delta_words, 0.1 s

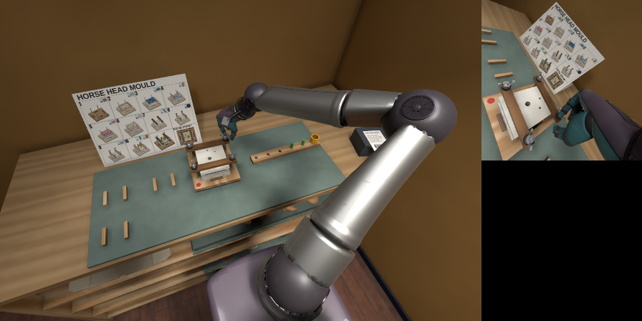R -46 569 568, 1 100 0, -74 1 67, 7, tips 15 31 124, 16 62 126, 7 44 74, -10 40 66, -21 39 59. Base. Camera 751, 0 78 62, 100 0 0

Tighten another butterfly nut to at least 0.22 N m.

R right 5 down 6 near 13 ccw 24 tipleft 1 close 1t500501500i500500500m500500500r500501499l501500500 B500500500
